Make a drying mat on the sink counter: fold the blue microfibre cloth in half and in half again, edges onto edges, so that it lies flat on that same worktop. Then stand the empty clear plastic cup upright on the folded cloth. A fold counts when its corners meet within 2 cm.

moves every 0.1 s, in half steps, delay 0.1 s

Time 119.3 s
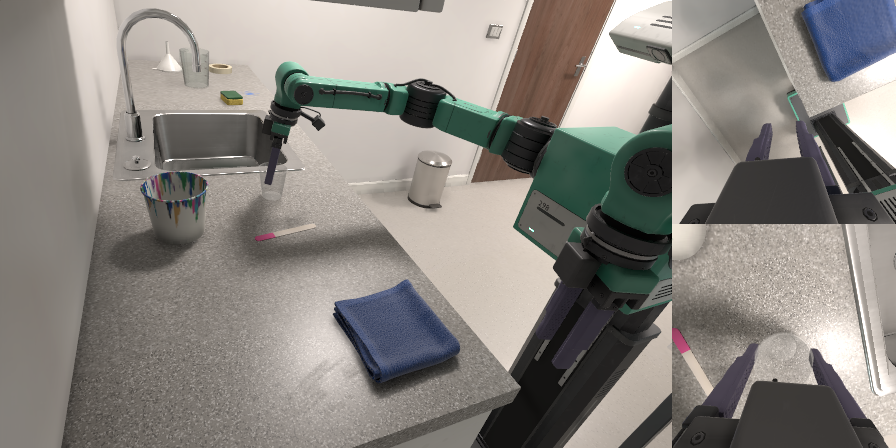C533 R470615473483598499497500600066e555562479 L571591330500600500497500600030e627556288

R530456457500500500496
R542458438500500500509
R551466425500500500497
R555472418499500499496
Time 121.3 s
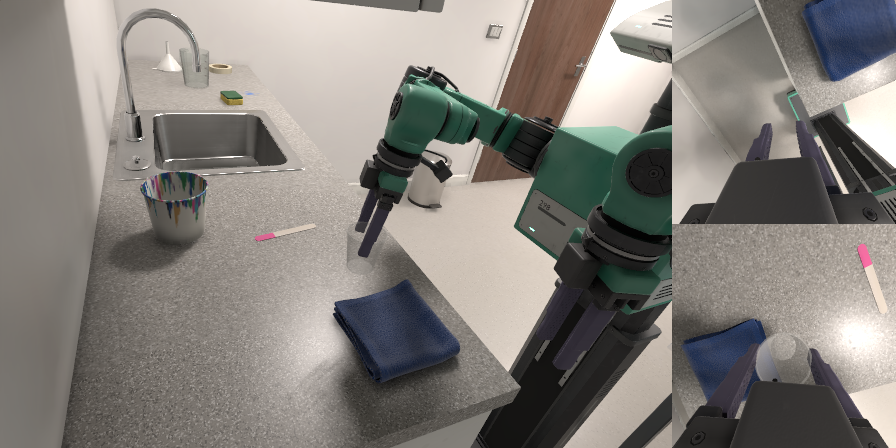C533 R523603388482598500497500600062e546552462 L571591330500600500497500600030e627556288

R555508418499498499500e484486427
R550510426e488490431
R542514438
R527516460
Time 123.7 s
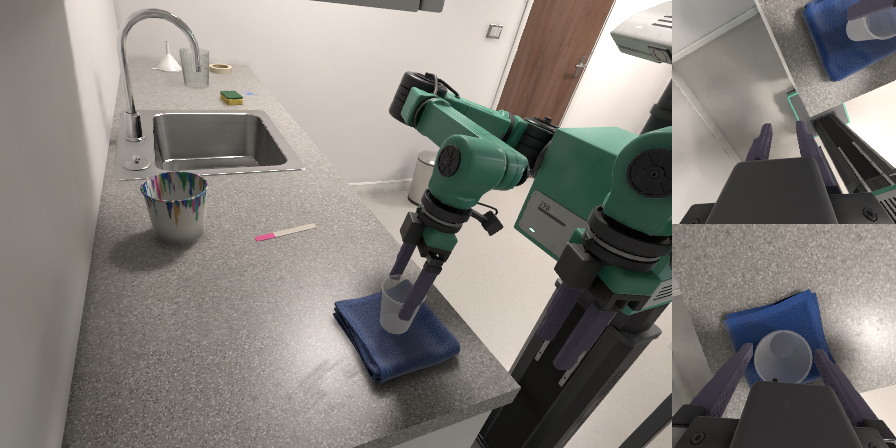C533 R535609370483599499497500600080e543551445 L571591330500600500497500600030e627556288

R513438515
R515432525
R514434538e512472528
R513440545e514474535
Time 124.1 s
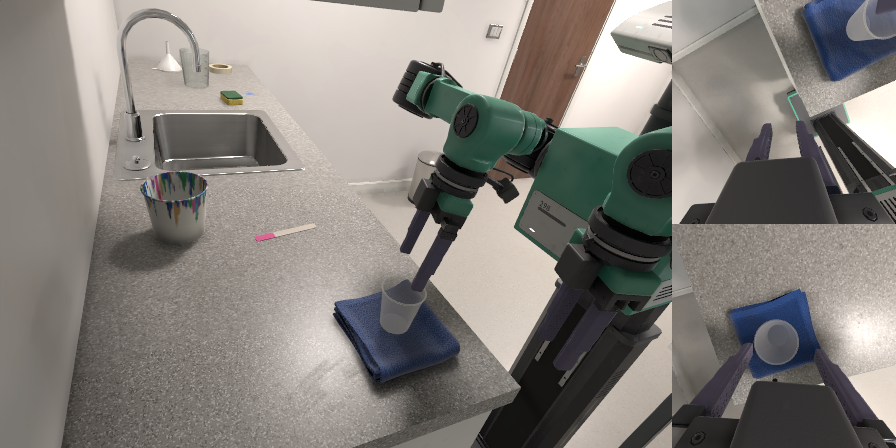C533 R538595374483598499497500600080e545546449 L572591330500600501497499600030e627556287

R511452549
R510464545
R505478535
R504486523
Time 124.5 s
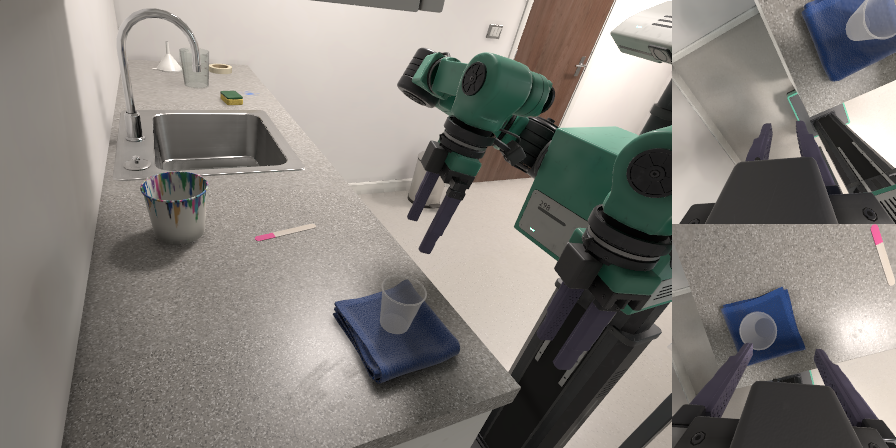C533 R540587383483598499496501600080e547544457 L572591330500600500497500600030e627556287

R503494511
hold
hold
hold
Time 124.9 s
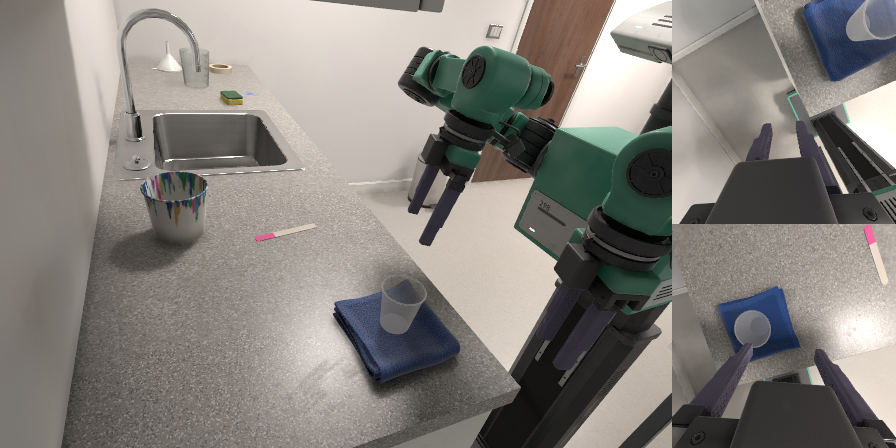C533 R540587385483599499497500600080e548544458 L571591330500600500497500600030e627556288

R501498501
hold
hold
hold
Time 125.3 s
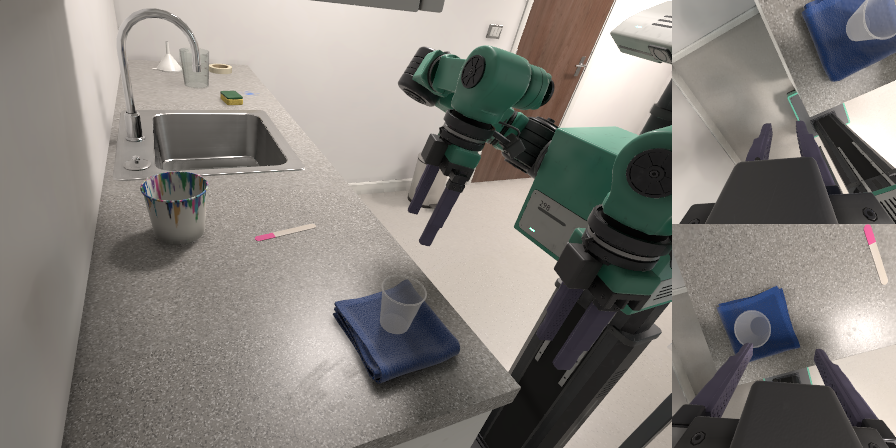C533 R540586385483599499497500600080e548544458 L571591330500600500497500600030e627556288

hold
hold
hold
hold
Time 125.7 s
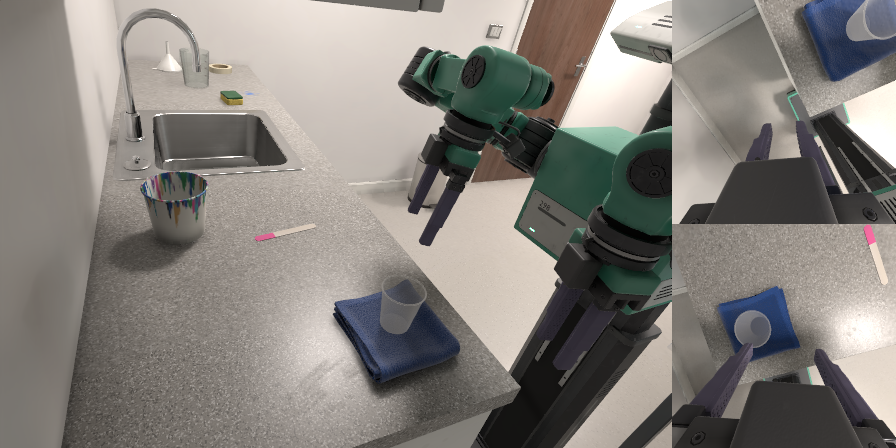C533 R540586385483599499497500600080e548544458 L571591330500600500497500600030e627556288

hold
hold
hold
hold
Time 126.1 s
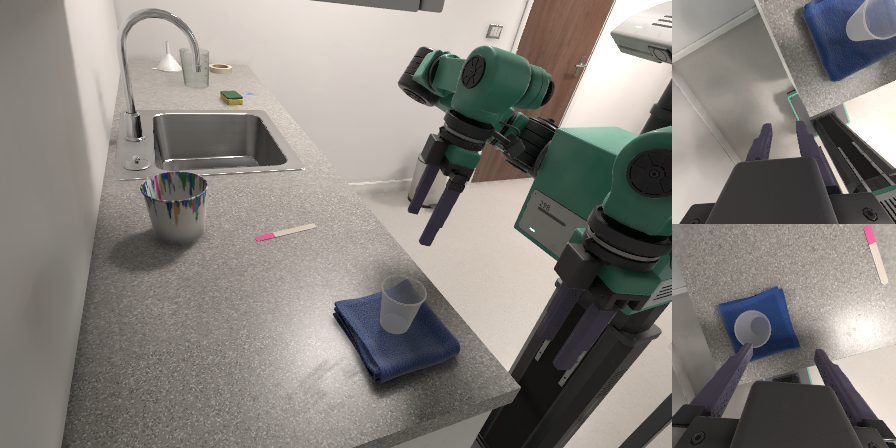C533 R540586385483599499497500600080e548544458 L571591330500600500497500600030e627556288

hold
hold
hold
hold
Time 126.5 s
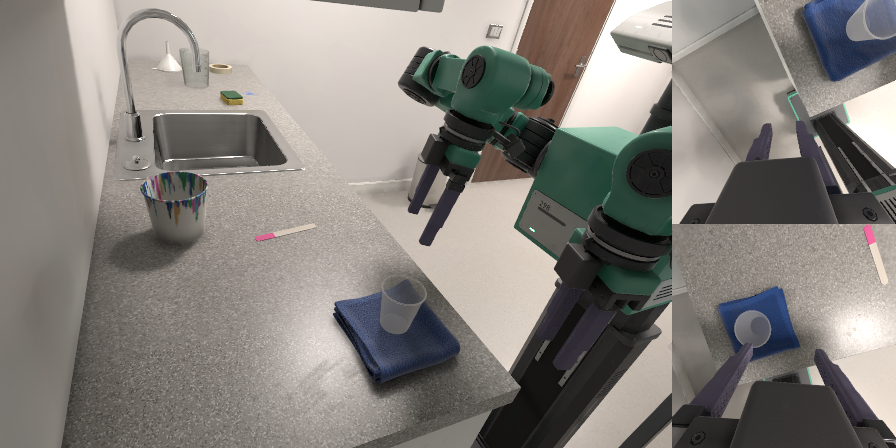C533 R540586385483599499497500600080e548544458 L571591330500600500497500600030e627556288

done
